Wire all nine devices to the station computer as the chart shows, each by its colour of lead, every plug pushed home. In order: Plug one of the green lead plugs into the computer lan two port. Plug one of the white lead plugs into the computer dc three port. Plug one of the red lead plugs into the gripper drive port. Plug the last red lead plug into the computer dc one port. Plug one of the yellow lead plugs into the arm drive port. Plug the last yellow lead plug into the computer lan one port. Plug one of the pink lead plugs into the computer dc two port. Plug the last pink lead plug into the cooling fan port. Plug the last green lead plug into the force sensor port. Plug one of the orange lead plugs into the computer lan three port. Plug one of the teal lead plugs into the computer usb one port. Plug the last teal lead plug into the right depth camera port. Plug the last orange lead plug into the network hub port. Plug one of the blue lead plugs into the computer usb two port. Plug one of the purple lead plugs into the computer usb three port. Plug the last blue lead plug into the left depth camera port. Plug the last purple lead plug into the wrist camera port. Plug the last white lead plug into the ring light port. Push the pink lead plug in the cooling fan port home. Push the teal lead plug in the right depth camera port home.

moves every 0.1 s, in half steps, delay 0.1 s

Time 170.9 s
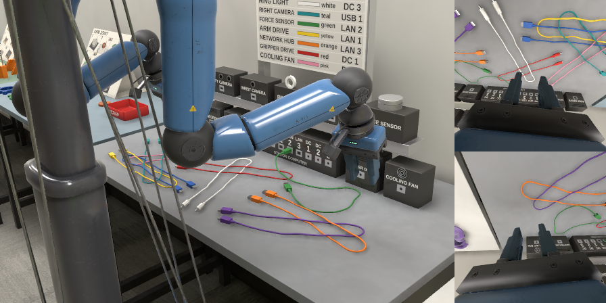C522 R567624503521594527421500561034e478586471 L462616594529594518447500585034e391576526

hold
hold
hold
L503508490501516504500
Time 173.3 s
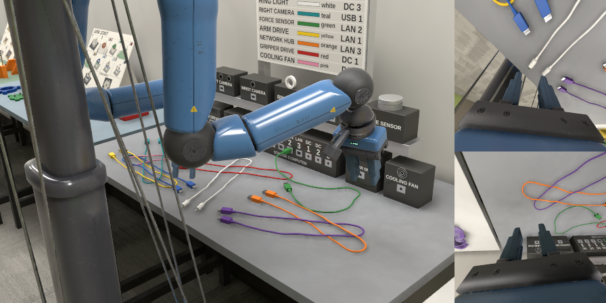C522 R567624503521594527421500561034e478586471 L463647562486593466597505475034e400584547

L498508487489536497500
L498504493492518498500
hold
hold
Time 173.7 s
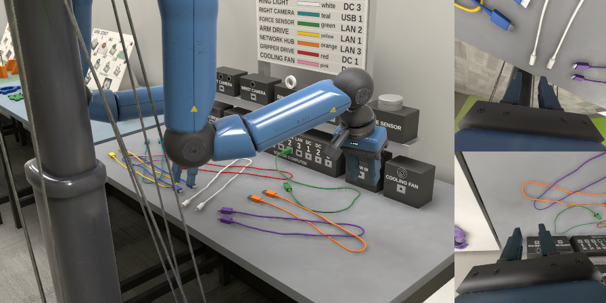C522 R567624503521594527421500561034e478586471 L463649560480590462588500453034e402584549

hold
L501516502500498500496
L503534505
L503548505502496501500
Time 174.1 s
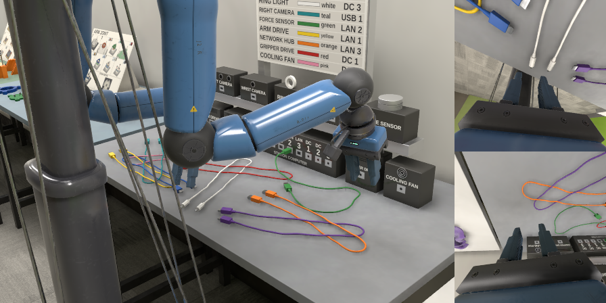C522 R567624503521594527421500561034e478586471 L463653560481590462589500454030e403584549

L505554506
L503546503
L500532500
L500516500
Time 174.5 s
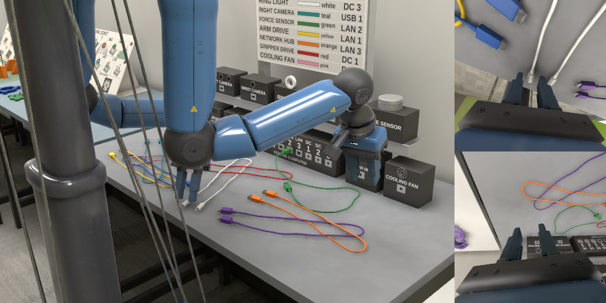C522 R567624503521594527421500561034e478586471 L463663561481591462590501456030e406585550

hold
L500500500
hold
L498500499500500500470
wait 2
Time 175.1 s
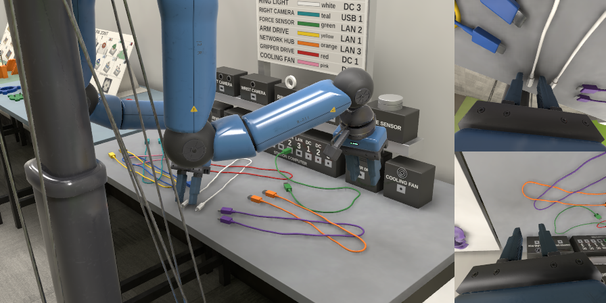C522 R567624503521594527421500561034e478586471 L463663561481591462590500456030e406585550

hold
hold
hold
L500496500
